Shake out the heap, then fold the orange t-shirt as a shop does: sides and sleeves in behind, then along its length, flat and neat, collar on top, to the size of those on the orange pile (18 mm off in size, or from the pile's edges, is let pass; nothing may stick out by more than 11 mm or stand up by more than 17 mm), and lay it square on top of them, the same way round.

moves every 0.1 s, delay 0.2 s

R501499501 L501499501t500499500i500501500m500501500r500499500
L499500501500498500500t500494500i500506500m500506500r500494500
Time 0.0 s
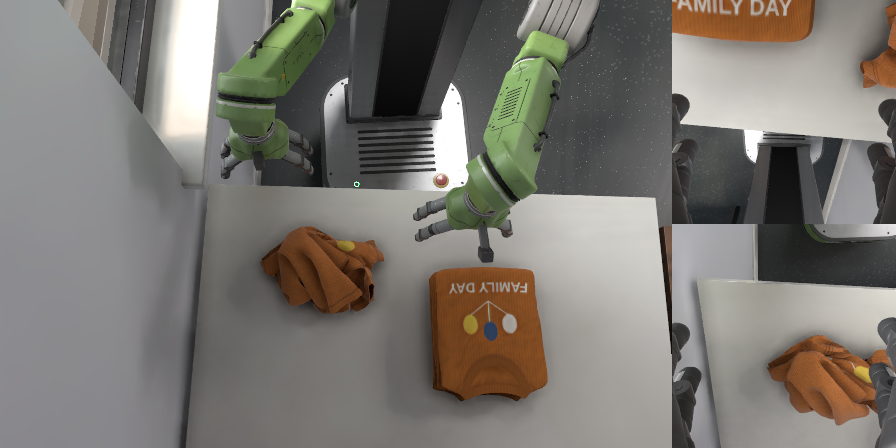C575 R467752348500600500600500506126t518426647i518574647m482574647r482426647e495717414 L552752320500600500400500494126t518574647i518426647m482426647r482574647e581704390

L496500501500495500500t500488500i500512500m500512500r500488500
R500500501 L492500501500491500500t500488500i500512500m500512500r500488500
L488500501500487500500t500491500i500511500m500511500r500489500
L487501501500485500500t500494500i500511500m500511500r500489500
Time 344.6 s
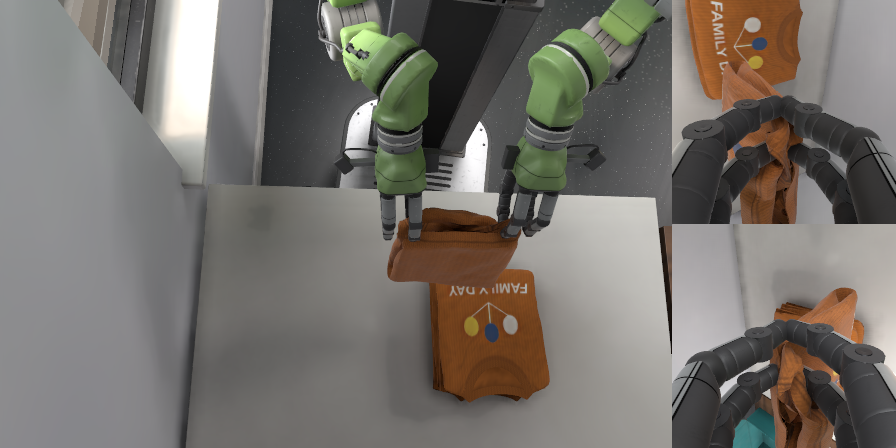C575 R523722310507579439499561579000t519497647i518506648m482509649r482491648e504728400 L567722312494579439501439421000t519502647i518493648m482491648r482508648e606729388

B505505500
B504504500
B503503501
hold
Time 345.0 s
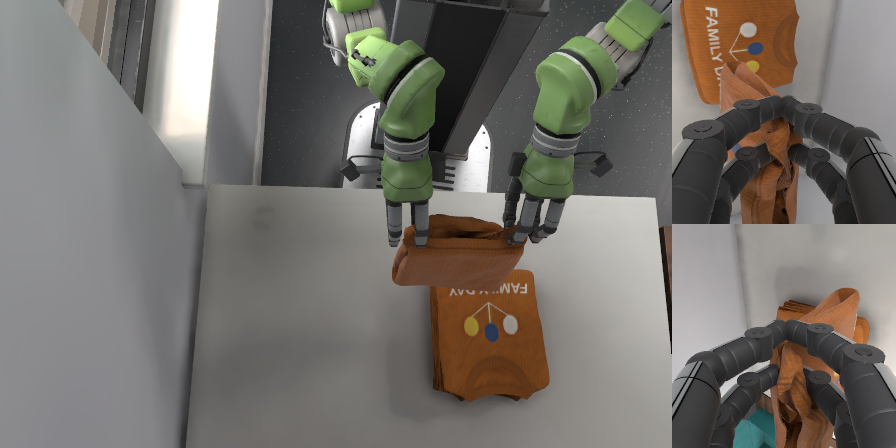C575 R525722307508579439499561579000t519497647i518506648m482509649r482491648e506728397 L569722309494579439501439421000t519502647i518493648m482491648r482508648e608729386

B500501500
hold
B501502500
B502502500
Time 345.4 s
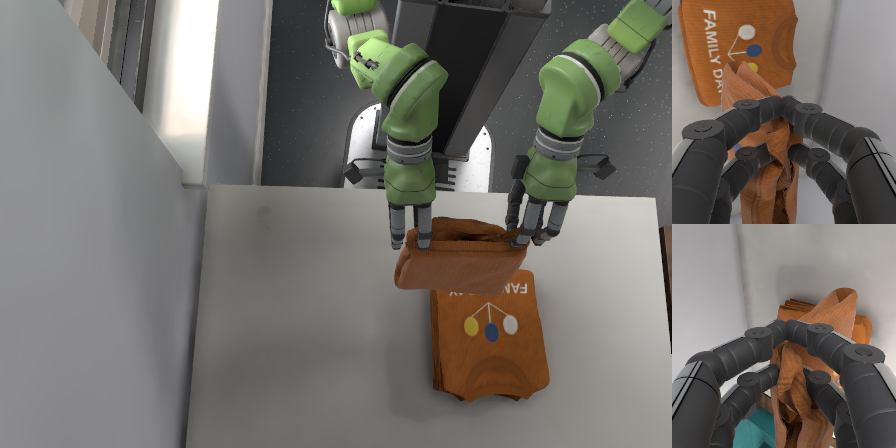C575 R525722307508579439499561579000t519497647i518506648m482509649r482491648e507728396 L570722309494579439501439421000t519502647i518493648m482491648r482508648e609729385

B503503500
B504504500
B505506501
B506506501
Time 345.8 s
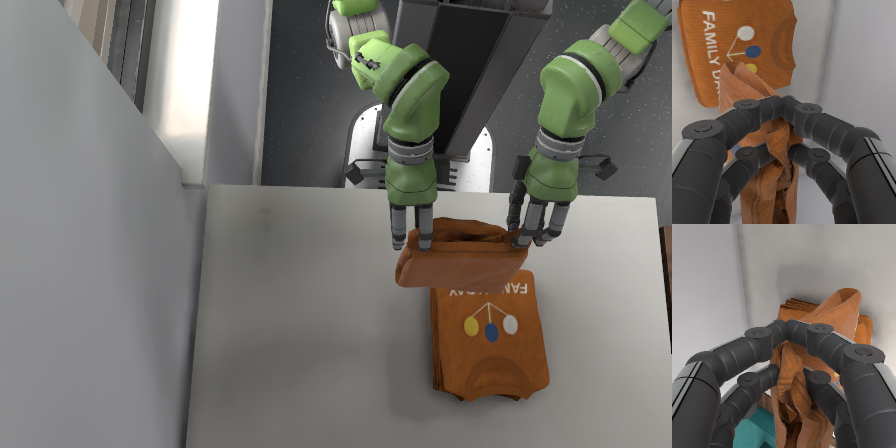C575 R526721306508579439499561579000t519497647i518506648m482509649r482491648e507728396 L570722308494579439501439421000t519502647i518493648m482491648r482508648e610729384

B506506501
B506507500
B506508501
B507508501
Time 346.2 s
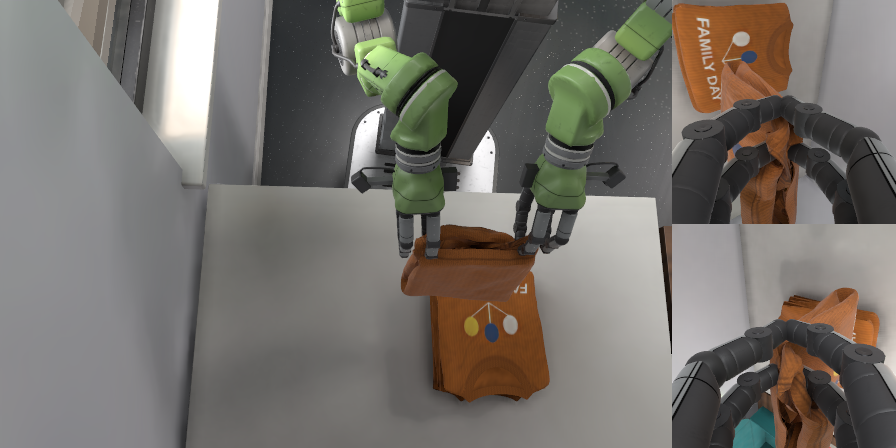C575 R529722303508579439499561579000t519497647i518506648m482509649r482491648e509728393 L573722305494579439501439421000t519502647i518493648m482491648r482508648e612729382

B508508501
B508508500
B507508501
B507508501
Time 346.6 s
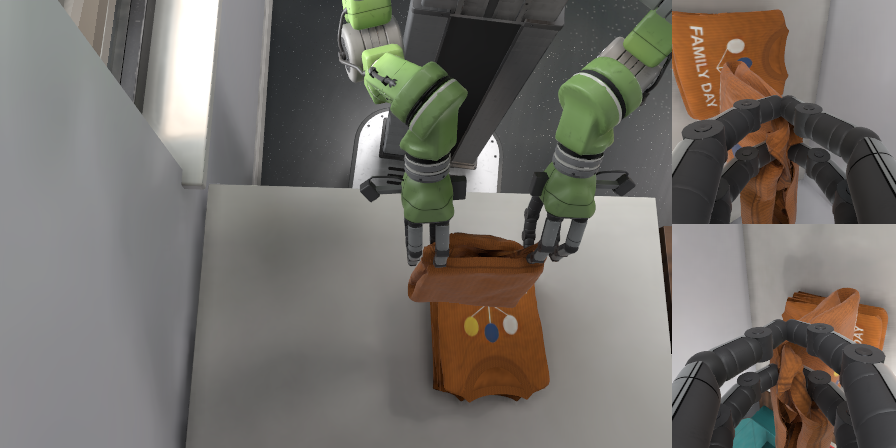C575 R532721299508579439499561579000t519497647i518506648m482509649r482491648e513728389 L576722302494579439502439421000t519502647i518493648m482491648r482508648e615729378

B507508501
B506508500
B506507500
B505506501
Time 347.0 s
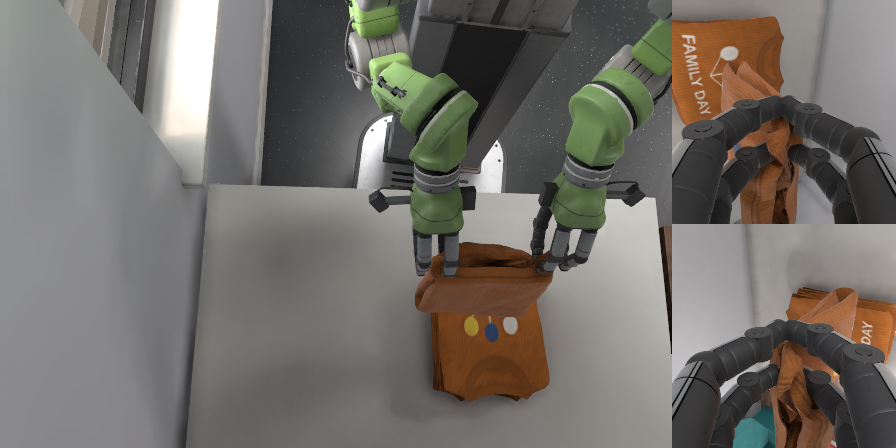C575 R535722296508579439498561579000t519497647i518506648m482509649r482491648e516728385 L579722298495579439502439421000t519502647i518493648m482491648r482508648e618729375

B505505501
B504504500
B503503500
B502503500
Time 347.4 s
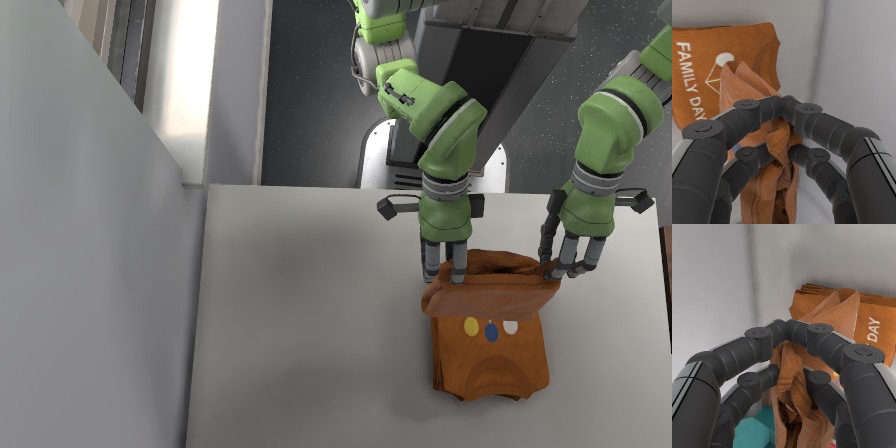C575 R537722294508579439498561579000t519497647i518506648m482509649r482491648e518728384 L581722296495579439502439421000t519502647i518493648m482491648r482508648e620729373

hold
B502502500
B505505501
B508509501
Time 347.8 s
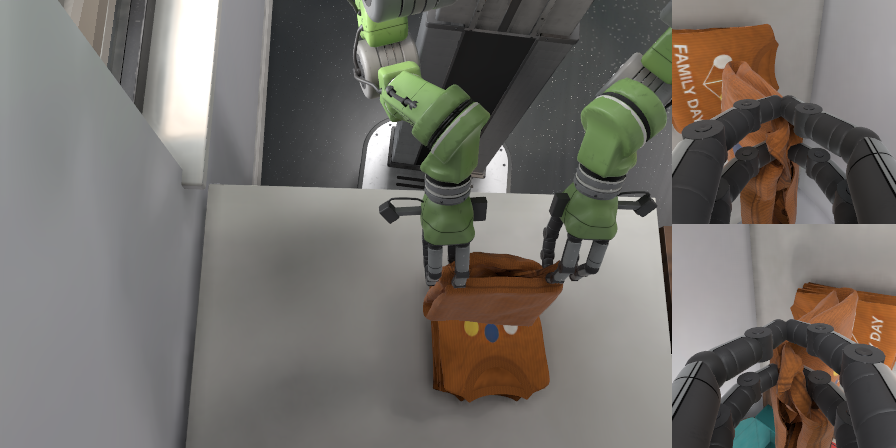C575 R538722293508579439498561579000t519497647i518506648m482509649r482491648e519728382 L582722295495579439502439421000t519502647i518493648m482491648r482508648e621729372

B507508501
hold
hold
hold
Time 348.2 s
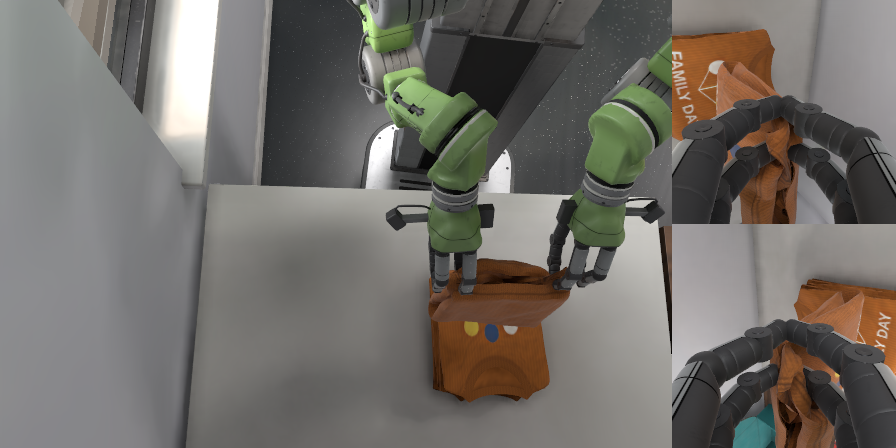C575 R541722290508579439498561579000t519497647i518506648m482509649r482491648e521728380 L585722292495579439502439421000t519502647i518493648m482491648r482508648e623729369

hold
hold
hold
hold
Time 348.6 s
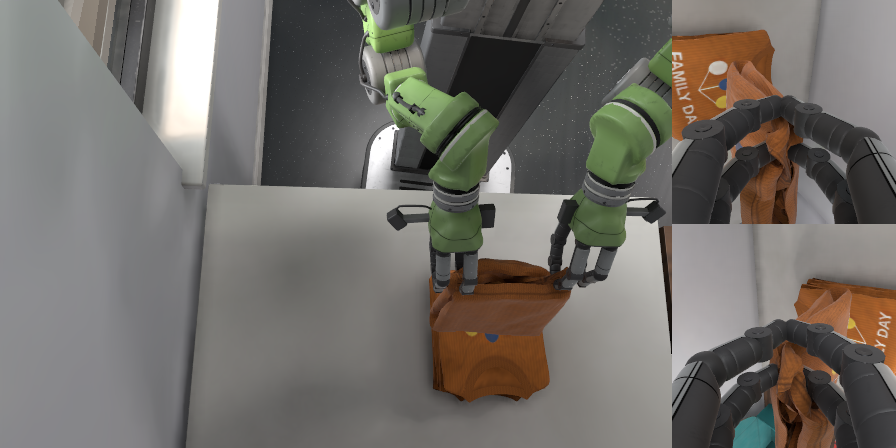C575 R540721291508579439498561579000t519497647i518506648m482509649r482491648e521728379 L584721293495579439502439421000t519502647i518493648m482491648r482508648e623729369

hold
hold
hold
hold
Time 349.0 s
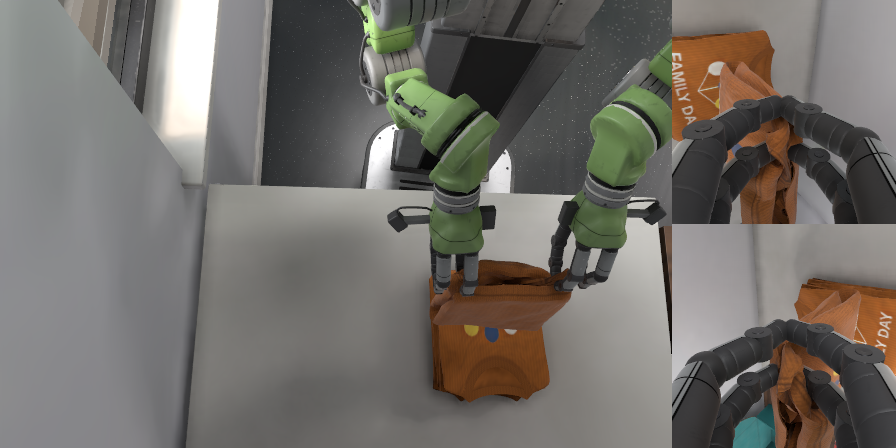C575 R541722290508579439498561579000t519497647i518506648m482509649r482491648e521728379 L585722292495579439502439421000t519502647i518493648m482491648r482508648e623729369

hold
hold
hold
hold
